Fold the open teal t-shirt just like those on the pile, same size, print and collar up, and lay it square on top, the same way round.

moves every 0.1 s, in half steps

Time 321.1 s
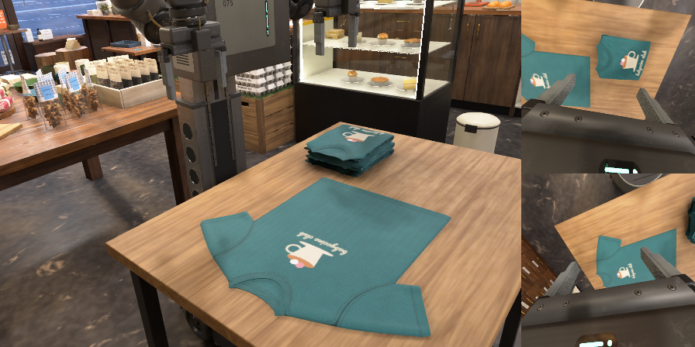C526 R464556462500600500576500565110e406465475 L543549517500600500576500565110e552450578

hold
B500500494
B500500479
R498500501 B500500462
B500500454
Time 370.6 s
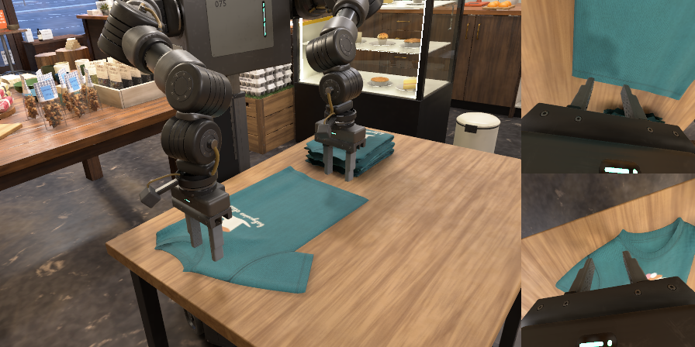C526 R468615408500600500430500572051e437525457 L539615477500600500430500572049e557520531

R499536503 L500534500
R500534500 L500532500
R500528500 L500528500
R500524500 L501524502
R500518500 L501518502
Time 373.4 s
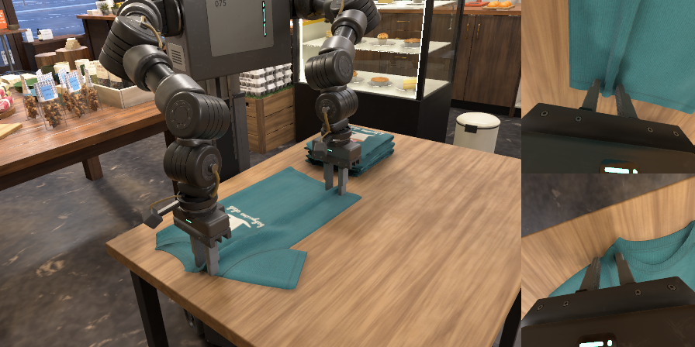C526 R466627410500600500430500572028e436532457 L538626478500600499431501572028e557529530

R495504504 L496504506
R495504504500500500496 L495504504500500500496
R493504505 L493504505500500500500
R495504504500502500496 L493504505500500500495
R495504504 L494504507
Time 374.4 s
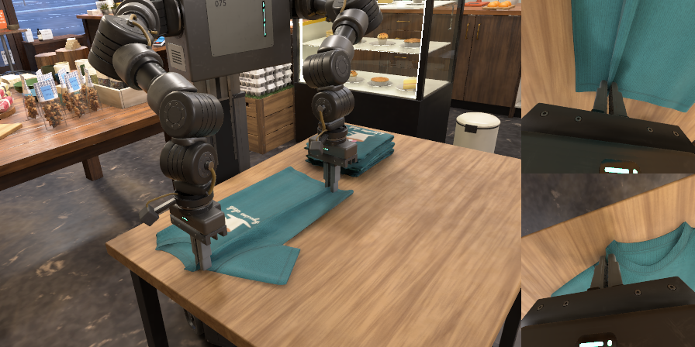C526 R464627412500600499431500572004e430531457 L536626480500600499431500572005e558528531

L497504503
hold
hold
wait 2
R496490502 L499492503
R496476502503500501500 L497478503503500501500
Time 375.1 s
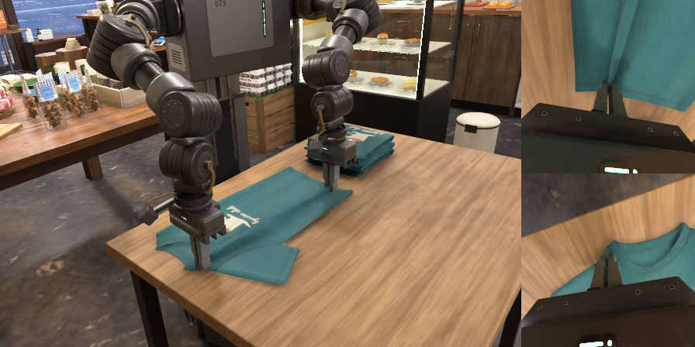C526 R464626412500600500431500572004e430530457 L535626481500600500431500572005e558528531

R496466502 L497468503503500501495
R496464506503500501500 L495462504
R493460509502500504500 L494462507501500502500
R492458508502500504500 L495460509503500503500
R491458510503500503500e491464499 L491458510503500503500
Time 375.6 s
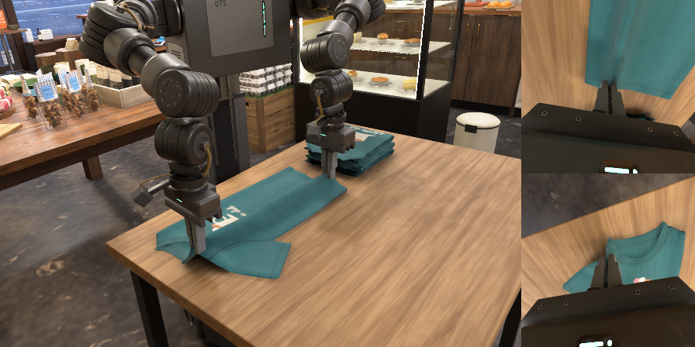C526 R462617413498600501431498572004e427524456 L534617482498600501431498572003e560522531

R489456511503500503500 L489456511503500503500
R487456514503500503500 L488456514503500503500
R485454515503500503500 L486456517503500503500
R484456518503500503500 L482456519503500503500
R482456519503500503500 L480456519504500505500
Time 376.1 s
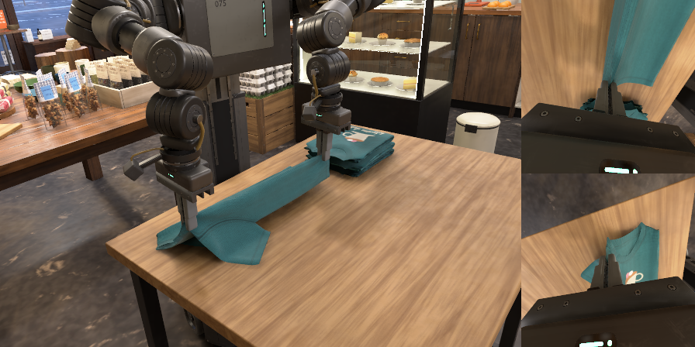C526 R459606417496600504431495572004e423516457 L531606485496600504431494572003e562514533

R479458522504500505500 L479456522
R477458523e478462505 L478458525503500503500
R476460525504498505500e475458508 L476460525503500503500
R475462528e475462508 L474464526504500505500e503468507
R473466529503500503500e473464509 L473466529e502460510
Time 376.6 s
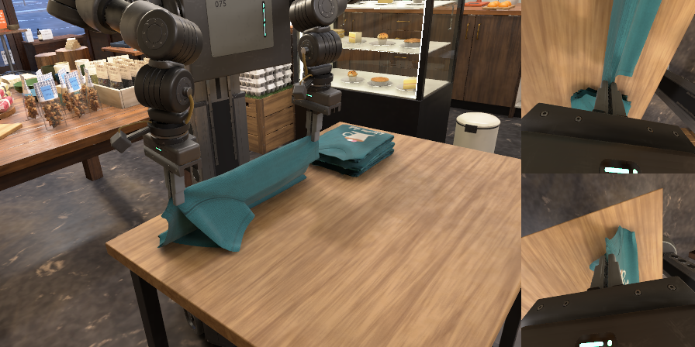C526 R453595423493600506431491571004e416507458 L525595491493600507431490572003e564507535

R471468530504500505500e473462509 L471468530503500503500e500464511
R469472530e473470509 L471472530504500505500
R473474529503500503500 L471474530
R473478529503500503500 L474478531503500503500
R473480529503500503500e473478509 L473480529503500503500
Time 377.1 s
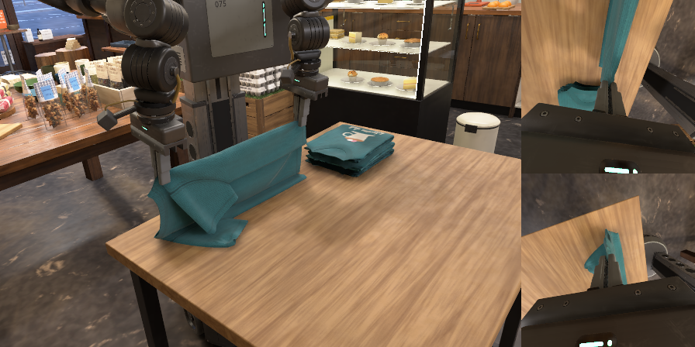C526 R446588430490599509431487571004e408500461 L518588499490599509431487571003e564501536

R472484527503500503500e479472511 L473484529503500503500
R472486527503500503500 L473488529502500504500
R476490525502500504500 L476490525502500504500
R478492525502500504500 L477492523503500503500
R481494521 L479494522503500503500
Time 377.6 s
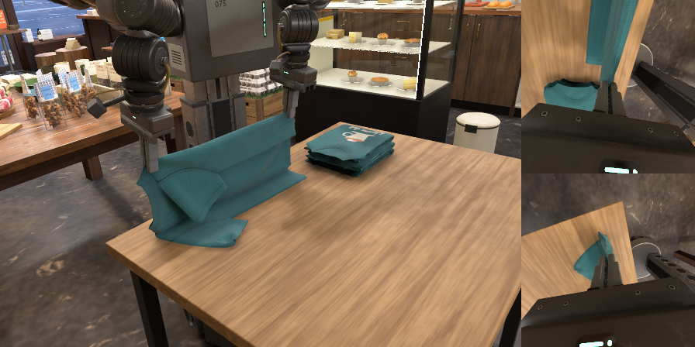C526 R440585437488599510432484571004e402495463 L511585506488599511432484571003e565500537

R482496519503500501500 L482496519
L489498511
hold
R501500502501500502500
hold
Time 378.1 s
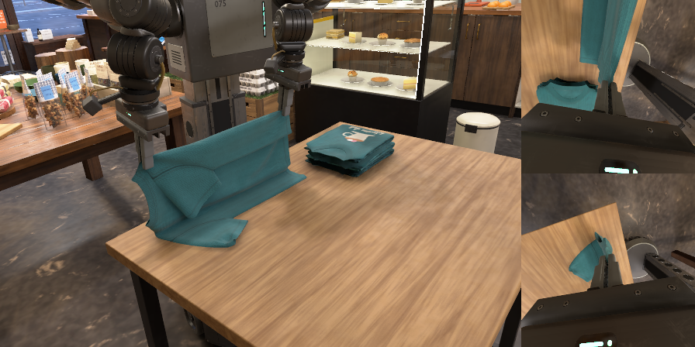C526 R438585439488599511432483571004e399495464 L509585508487599511432483571003e565500537

L501500502
hold
hold
R500498500
L500500500
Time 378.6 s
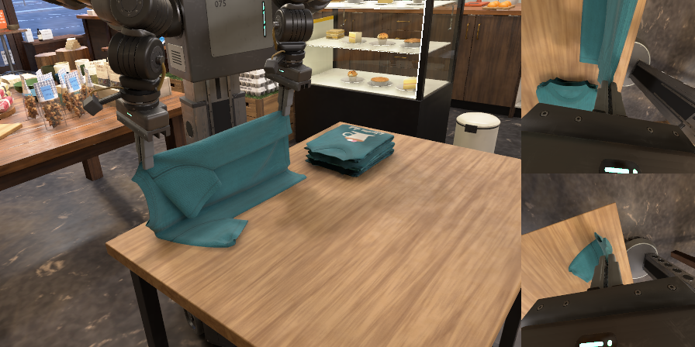C526 R438585439487598511432483571004e399495464 L509585508487599511432483571003e565500537

hold
hold
hold
hold
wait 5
R503506497 L504506498
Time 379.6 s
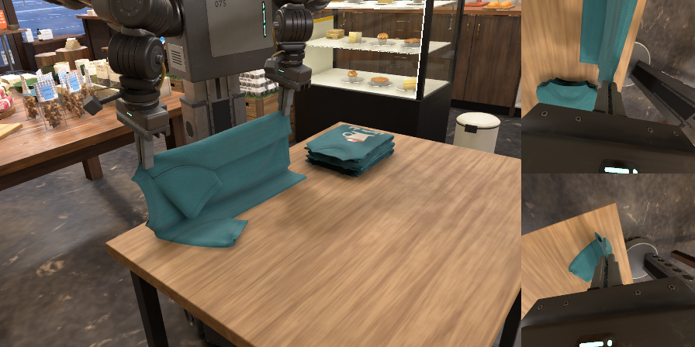C526 R438585439487598511432483571004e399495464 L509585508487599511432483571003e565500537

R506512493 L508512492503500501500
R509516492 L511518489
R511516489 L511518489502500504500
R511520489 L511520491
R511520489 L514520487501500502500
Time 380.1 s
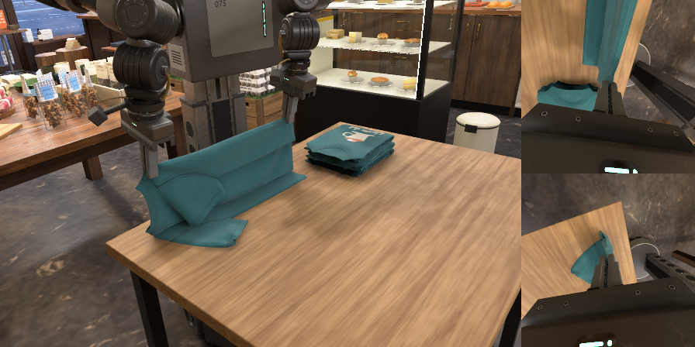C526 R440589437487598512432483571004e403498462 L511589505485598513432481571003e566503536

R512520488501500502500 L514522487503500501500
R514522487 L513524486503500503500
R515524485 L515526485
R515526485 L517526484502500504500
R515524485 L517526484502500504500
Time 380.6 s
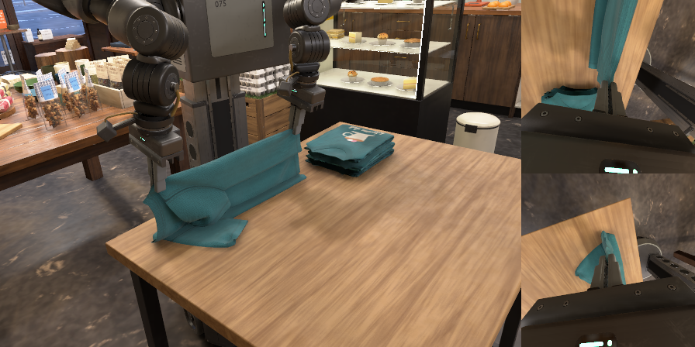C526 R443595433486598512432482571004e409501460 L515596501483597515433478571003e566507535

R515526485 L517528484503500503500
R517526484 L518526481503500503500
R517528484 L518528481503500503500
R518526481501500502500 L518528481502500504500
R518526481 L519528483502500504500
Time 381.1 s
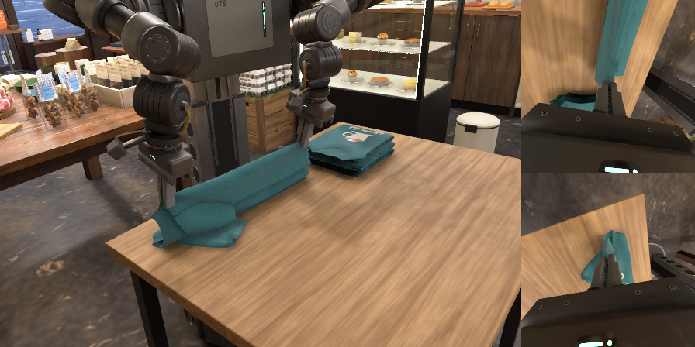C526 R448602428486598513432481571004e417506458 L520603497481597517433474570003e565513534

R518528481 L518528481502500504500
R519528483 L518528481503500503500
R518528481 L518526481503500503500
R518526481 L518526481503500503500
R518526481 L520528481
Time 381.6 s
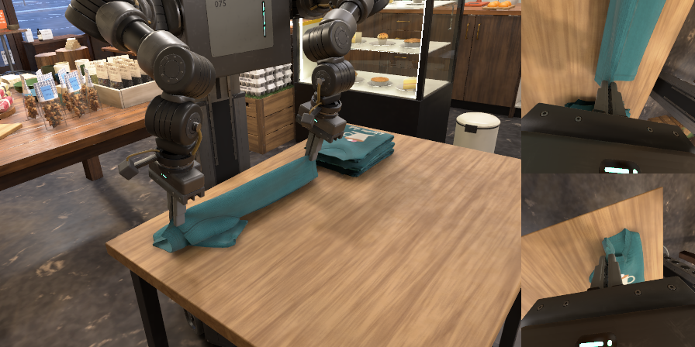C526 R452609424485598513432481571004e426513457 L524609492478596520434471569003e562518532

R519526483501500502500 L520526481502500504500
R518526481 L519524483502500504500
R519524483 L517524484503500503500
R517522484 L517524484503500503500
R515524485 L514522483
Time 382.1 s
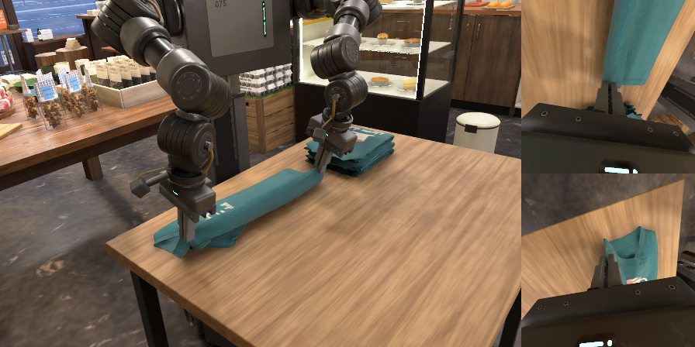C526 R457615420485598513432480571004e436520457 L529616488475594522435467569003e557524530

R514522483 L515522485501500502500
R515522485 L515522485
R515520485501500502500 L515520485
R516518487 L513518486
R512516488 L514516487
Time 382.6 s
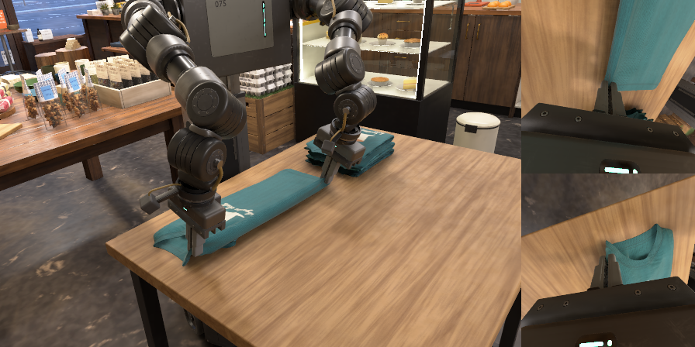C526 R461621415484598514433479571004e447528460 L533621483475594522435466568003e551530529

R512514488e537536515 L512514488
R509514490e540548518 L511512491
R511512491e543554523 L508510492
R507506497499498498500e526538515 L506506493
Re512520508
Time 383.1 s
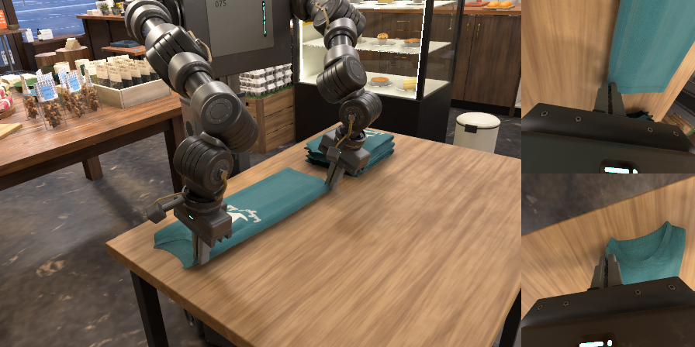C526 R463624413485598514432480571004e456539464 L535624481475594522435466569003e546534528

R498500501500500500500 L500500500
hold
L501500502
hold
hold
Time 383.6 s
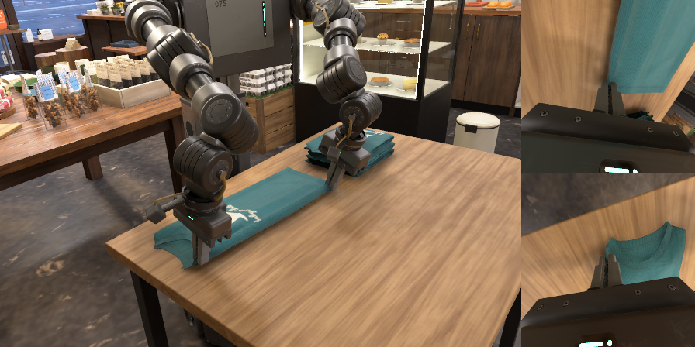C526 R463624413485598513432480571004e456540464 L535624481475594522435466568003e546534528

R500496500500500500510e496490495 L500498500502500499510
R501496497499500498516e486482493 L502496499500500500517
R503496497498500496500e489484489 L501496497
R503496497497500497520 L504496498500500500521
R504496498 L502496499
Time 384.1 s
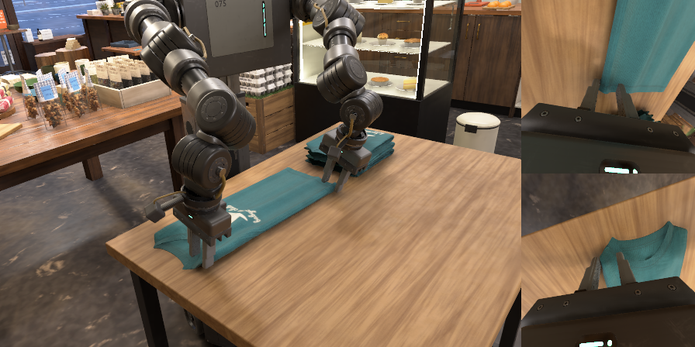C526 R463623412486598512432482571030e454537463 L535623481475594523435466568031e546534528

R503494497497500497510 L501494497499500498509
R503496497 L503494497
R501494497498500496500
L502498499
R500496500499500498503 L502498499499500498503
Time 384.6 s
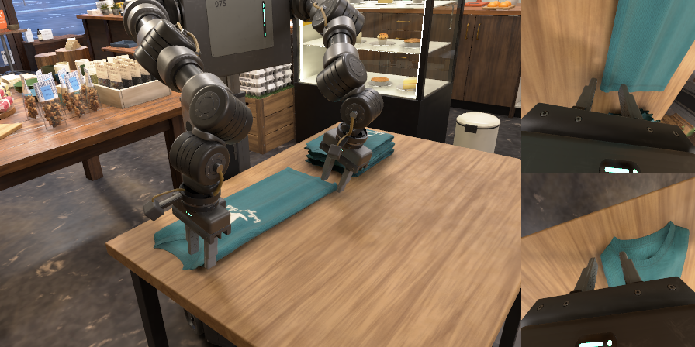C526 R464622412488599510431484571043e452535462 L536622480476594522435467569043e545533528

R501492502 L500490500497498497500
R499482503497500497503 L500480500496498495503
R497472503496500495500 L501470502493500494500
R497466503495500493504 L499466503492502492505
R497462503495500493500 L498462501492500491500
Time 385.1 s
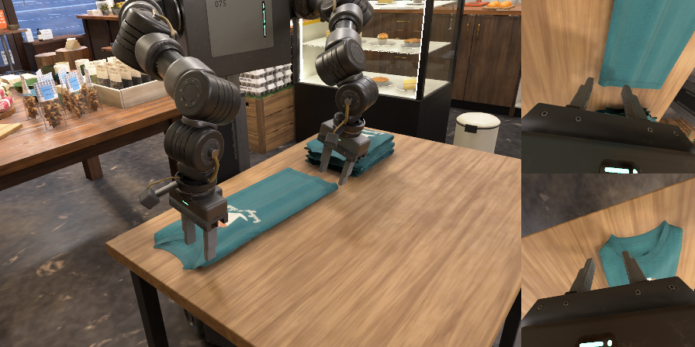C526 R463617412492599507431489571050e442529459 L536616480481597517433474570051e551526529

R497460503495500493504 L499460503491500489504
R497458503495500493500 L499458503491500489500
R497458503495500493504 L498458501492500491503
R496462506495500493500e453466496 L499462503492500491500
R495464504495500493500e458468498 L498464501492500491500
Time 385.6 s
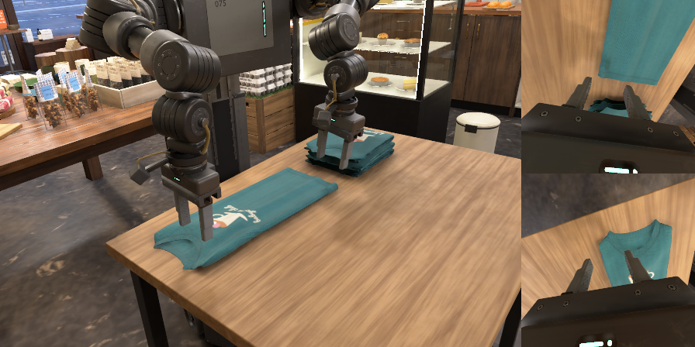C526 R463606413497600502430497572058e429520457 L535606480490599509431486571058e557516531

R497470503496500495500e465474500 L500468500492500492500
R499474503496500495500 L501476502495500493500
L501484502497500497500
R500494500499500498503 L498494501499500498503
L500500500500500500500
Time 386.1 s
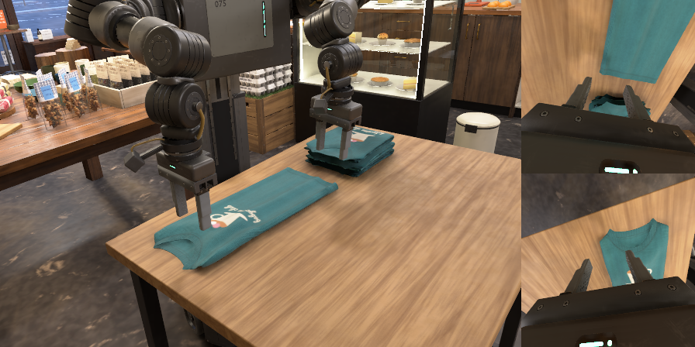C526 R462602413500600500430500572061e423516457 L535602481494600506431492572060e559511532

hold
hold
hold
hold
R501500508500496500500 L504500498500494500500
R503502516498490501500 L506500498502486499500
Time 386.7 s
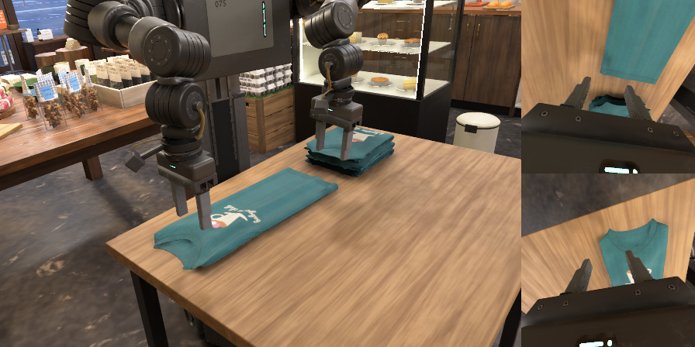C526 R463602414500600500429500571061e422516457 L536602480493600506429491570061e559511532

R502500521498484501500 L510500498502480499500
R504500524497482499500 L510500498502478499500
R504500524497480499500 L512502497500476500500
R505500526498480501500 L510502498502474499500
R505500528496478502500 L512500497502472499500
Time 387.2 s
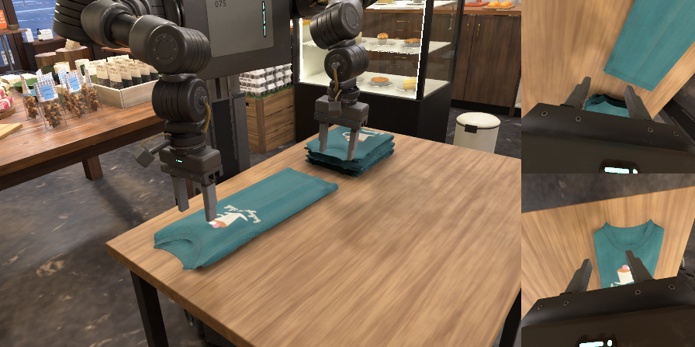C526 R464602420500600497418502558061e418514457 L538602480493600506416491553061e560513532

R505502533496476500500 L513500495501470497500
R503502533497476499500 L516502496501468497500
R506502534497476499500 L514502496502468499500
R506500534497474499500 L516500496502466499500
R507500536496472500500 L516502496502464499500
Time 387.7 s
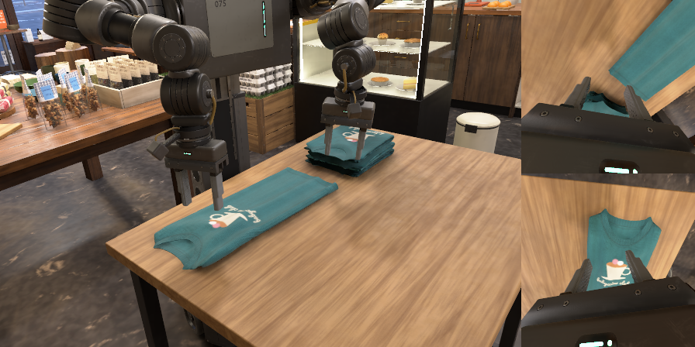C526 R465603429502600494408504538061e413514457 L542603478492600505404491527061e561515532

R508500538496470500500 L516502496501464497500
R508502538496470500500 L516502496501464497500e503500501
R506502539496470500500 L517500495502464499500
R506502539496470500500 L517500495502462499500
R507502541496470502500 L517502495502460499500
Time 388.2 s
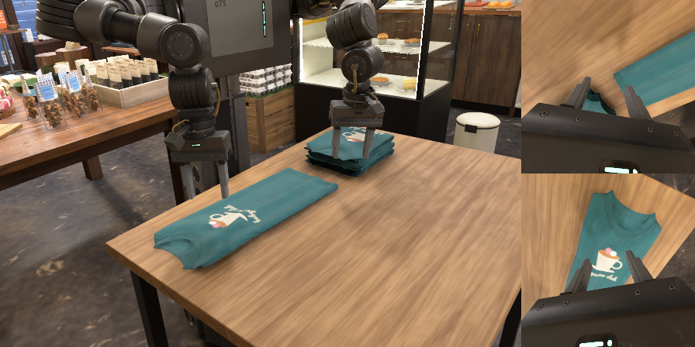C526 R467603438504599490401505512061e409513458 L546603477492600504400492494061e562516533

R509502542498470501500 L517502495503460497500e502502499
R508502540497470499500 L517502495503462497500e497496499
R507500541496470500500e496492502 L517500495502462499500
R507500541496470500500e496488502 L517500495502462499500
R507500541496470500500 L520502496502462499500
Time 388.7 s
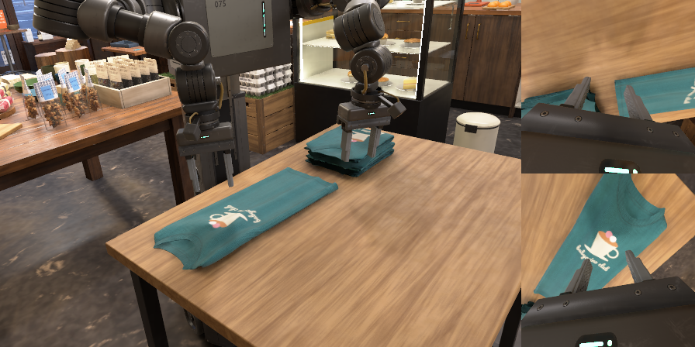C526 R469604449507599488401505486061e409511458 L550603476492600504408494461061e563517533

R508502540496470500500 L517502495501462497500e500502500
R508502538496470500500 L517502495501464497500e498498501
R508502538497470499500 L515500494501464497500e496502500
R505502537497472499500 L514502496502464499500
R507500536496474500500 L516500496502466499500
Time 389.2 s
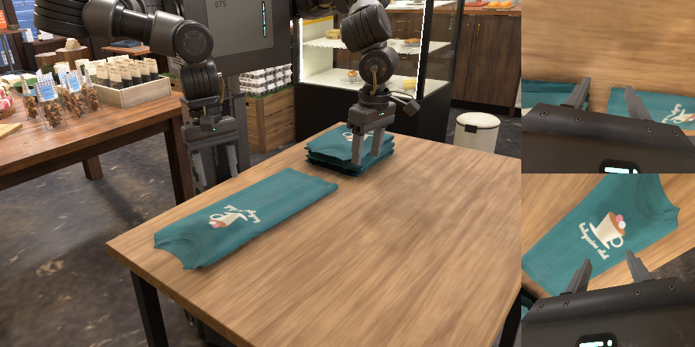C526 R470604458511599487408505461061e409511458 L554604474493600503425496434061e563519532

R507502536496474502500 L516502496502468499500e497502499
R508502534496474502500 L514502496502468499500
R505502533497476499500 L514500496502470499500
R504500531497478499500 L514500496502472499500
R505500528497480499500 L512500497501472497500
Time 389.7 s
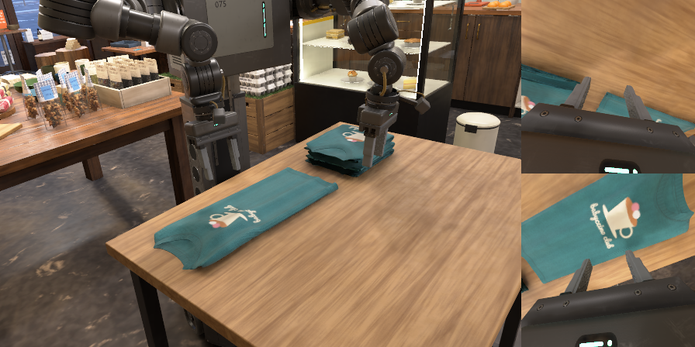C526 R472604467513598486419503442061e411511458 L558604473493600502446498416061e562520532

R507500525498480501500 L510502498501474497500e496500500
R505500526498482501500 L512502497502476499500e495498498
R504502524497484499500 L509502496502480499500
R502502521497486499500 L507502497502482499500
R502498510500490500500
